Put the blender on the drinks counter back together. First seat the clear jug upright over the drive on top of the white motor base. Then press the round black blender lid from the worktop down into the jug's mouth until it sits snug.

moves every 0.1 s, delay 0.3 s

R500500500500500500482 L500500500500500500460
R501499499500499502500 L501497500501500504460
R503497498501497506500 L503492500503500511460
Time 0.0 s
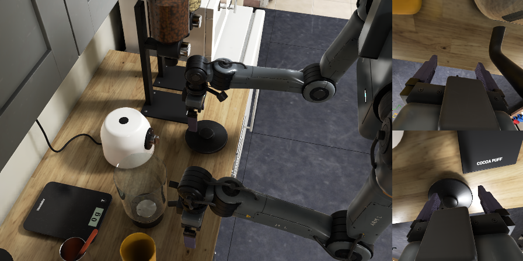C549 R502753482500600500524500597094e592702473 L501753380500600500524500597094e587706352

R507497496503495511500 L504484504504499520460
R509497495503493517500 L502474511506499528500
R510496493503493522500 L498463520506499527500
R511494492503493525500 L494456527506499522500
R510491491503493526500 L489452527505499518500
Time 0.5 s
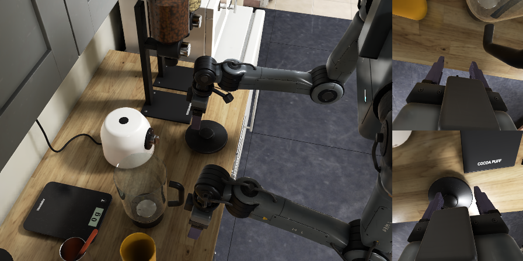C549 R504752481487599503518500598076e599704473 L502747381477597504523501597055e595706346

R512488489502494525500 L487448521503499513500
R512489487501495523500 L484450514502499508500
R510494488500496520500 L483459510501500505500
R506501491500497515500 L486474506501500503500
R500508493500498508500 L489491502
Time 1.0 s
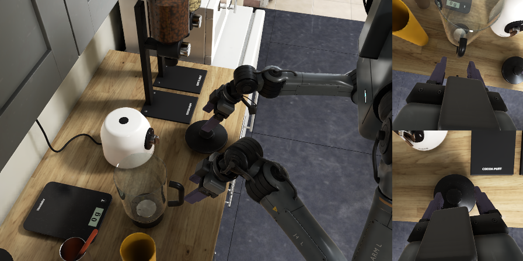C549 R510747476444583503505500600076e629706474 L497722393445583511521500598051e579698315

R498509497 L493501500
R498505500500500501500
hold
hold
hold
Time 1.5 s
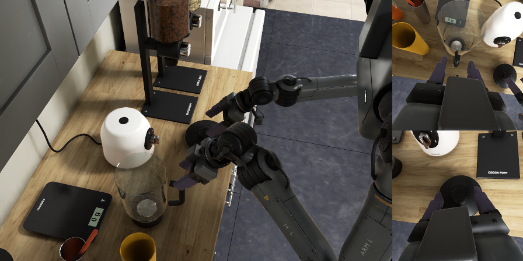C549 R512749472430571501501500600076e641703474 L491713396442580512520500598051e572699319

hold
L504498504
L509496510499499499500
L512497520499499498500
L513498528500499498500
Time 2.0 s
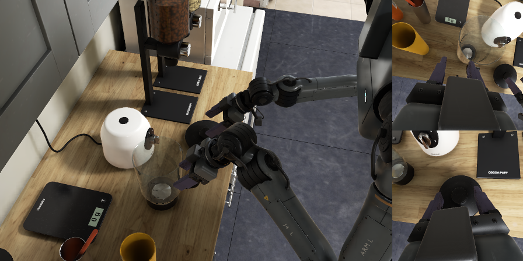C549 R512749472429571501501500600076e641703474 L492713396442580512520500598051e573699319

L515498528500499498500
L515497523500499498500
L509502515
L503507508
L500506502
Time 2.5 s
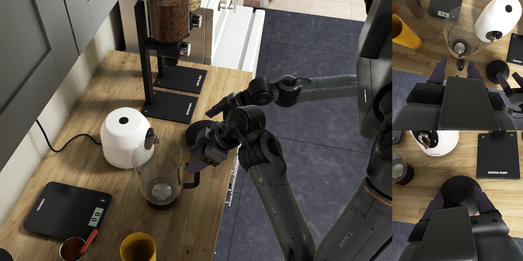C549 R512749472429571501501500600076e641703474 L499711408444582510518500598051e558695320

hold
hold
hold
R499504500 L497508501500500501500
R497508500 L494517502500499503500
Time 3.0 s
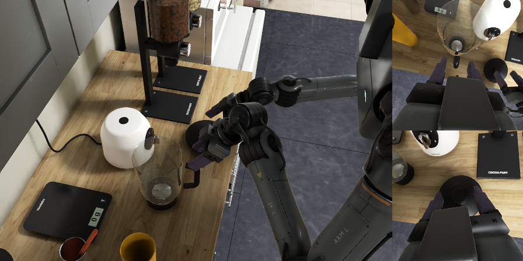C549 R512749472429571501501500600076e641703474 L500713411444583510518500598051e556694322

R495512500 L491526503501499505500
R494515500 L490532502501500505500
R495515499 L491533501501500503500
R496512500 L492530502
R497509500 L494523502500500501500
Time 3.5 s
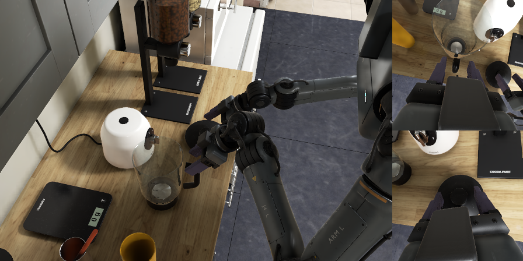C549 R510753472429571501501500600076e640704474 L497722412440579510517500599051e551690319

R499506500 L496515501
R499503500
R500501500 L501502500
hold
hold
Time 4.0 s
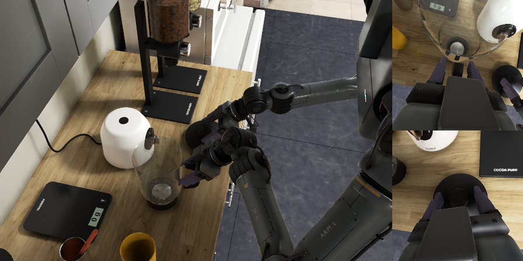C549 R509759472429571501501500600076e637704474 L493735412438578510517501599051e544686318

R500500500500500500460 L500499500500500500460
R500500500500500500460 L500500500500500500460
R500500500500500500460 L500500500500500500460
hold
L500500500500500500461
R500500500500500500460
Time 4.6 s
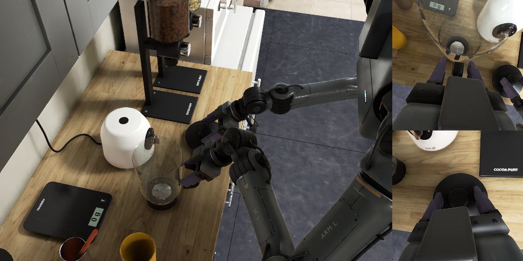C549 R509759472429571501501500600076e637704474 L494735412438578510517500599046e545686318

R500500500500500500490
R500500500500500500490
R500500500500500500490
hold
hold
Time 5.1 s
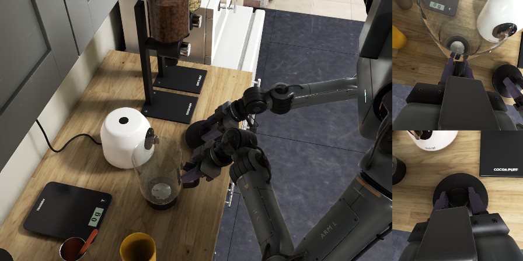C549 R509759472429571501501500600051e637704474 L494735412438578510517500599022e545686318

hold
hold
hold
hold
hold
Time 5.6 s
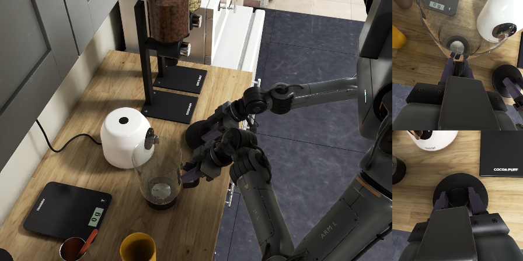C549 R509759472429571501501500600051e637704474 L494735412438578511517500599022e545686318

hold
L498499500500500500500
hold
hold
hold
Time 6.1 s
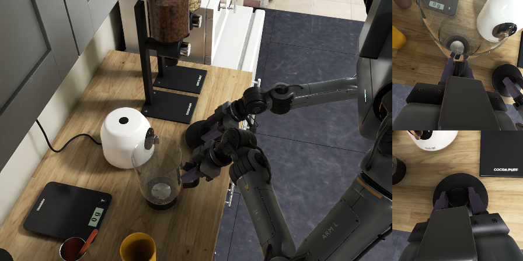C549 R509759472429571501501500600051e637704474 L494735412438578511517500599022e545687318

hold
hold
L498499500
hold
hold
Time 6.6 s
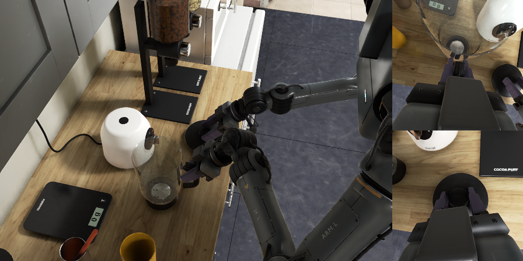C549 R509759472429571501501500600051e637704474 L494735412439578511517500599022e546687318

hold
R500494500 L499487499
R499488500 L499474499
R498482499 L500460502501502501500
R497476498 L498447502501503503500
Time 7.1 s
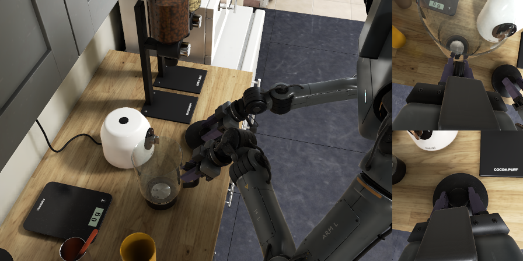C549 R509758472429571501501500600051e637704474 L494734412439579510517501599022e547688318

R495471497500499500500 L496441504501504503500
R494467496 L492441506501506503500
R492461496500499500500 L487445511502509503500
R491458494500499500500 L480449515502510503500
R490461494500498500500 L476461518501510503500
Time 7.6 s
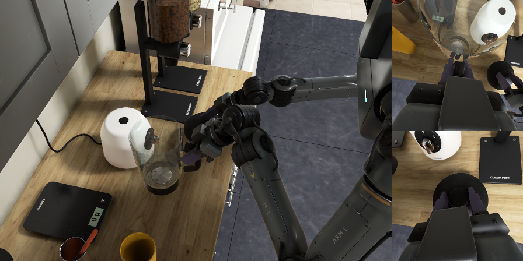C549 R507744471430571500500500600051e636704474 L494708413441580514524501597022e556696326

R491467495 L476472519501509504500
R495482498 L485485511501505503500
R499495499
R500500499 L499497500
L499497500
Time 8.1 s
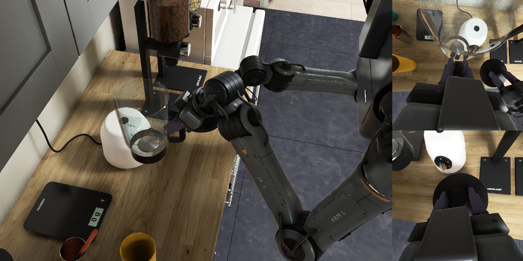C549 R503726468430571499498500600051e631706474 L484692422444579524539500592022e559701348

hold
hold
R500500500
L499498500
hold
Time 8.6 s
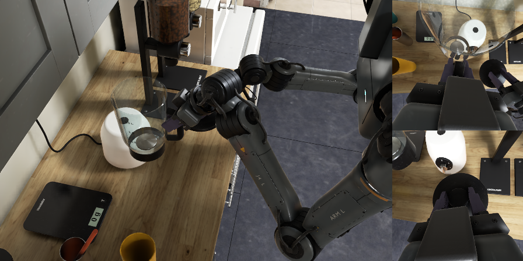C549 R503726468430571499498500600051e630706474 L484691422444579524539500592022e559701350

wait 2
R499496500 L493495507501501502500
R499492500 L485492515501503502500
R498484501 L477489524501505503500
R498477502 L473490530501507503500
R497471501 L471493534501508502500
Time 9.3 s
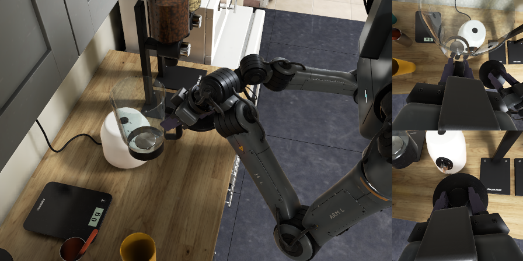C549 R503724468430571499498500600051e630706474 L481690425444579525541500591022e557700354

R496466501500499500500 L471497536501508502500
R496465502 L473502535501508502500
R497468501 L478507529501507502500
R498477501 L486510520501504502500
R498486500 L493511510501502502500
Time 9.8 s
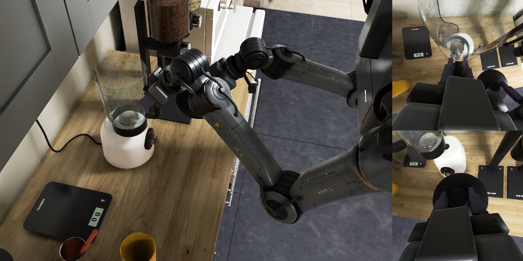C549 R502710469430571498497500600051e625706470 L467689441448579533553500585022e552696370

R499494499 L497510504
L499509501
R500499501 L500506500
L499504500
L499501500
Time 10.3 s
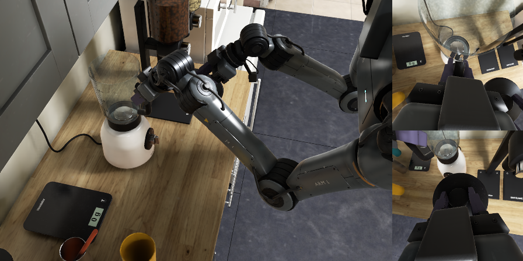C549 R501701469430571498497500600051e618706466 L462696449450579536558500581022e551693377

R499500500
hold
hold
hold
L500500500
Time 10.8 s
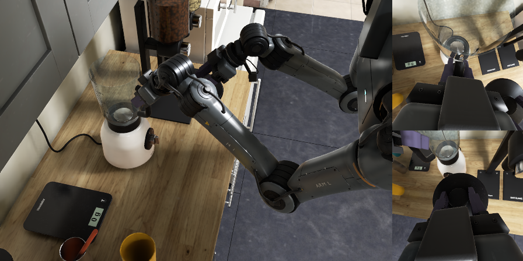C549 R501701469430571498497500600051e618706466 L461698449449578537558500582022e552694376

hold
hold
Re496500502
hold
Re495500499
hold
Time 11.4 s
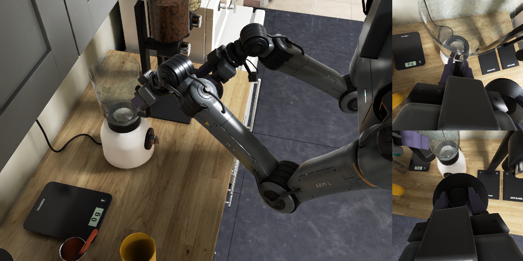C549 R501701468430571498498500600051e618706467 L462698449449578537558500582022e552694376

Re494500501
hold
Re492500501
Re490500502
Re491500502
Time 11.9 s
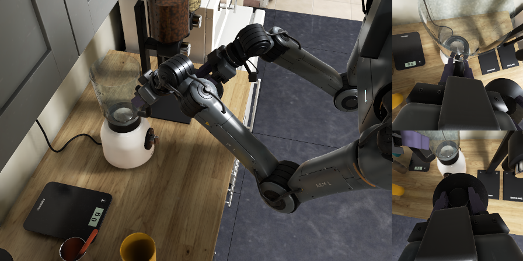C549 R501701469430571498498500600051e616706467 L461698449449578537558500581022e552694376

Re491500500
Re491500502
Re491500504
Re490500504
Re488500508
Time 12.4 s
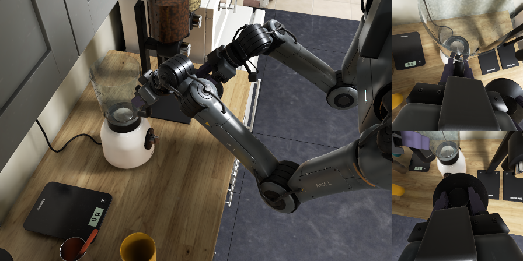C549 R501701469430571498498500600051e611706470 L461698449449578537558499581022e552693376

Re489500508
Re488499511
Re484498520
Re480497528
Re477495538
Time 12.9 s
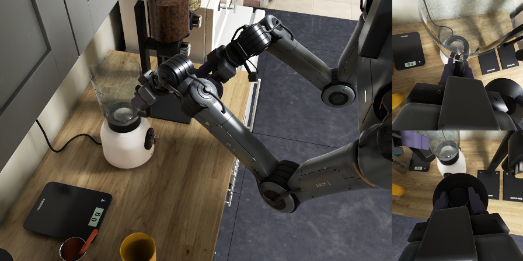C549 R501701469430571498497500600051e608706471 L462698449449578537558500581022e552693376

Re474493548
Re473492557
Re474491557
Re475493552
Re477494544
Re479495538
Re480496534 L500502500500500500540
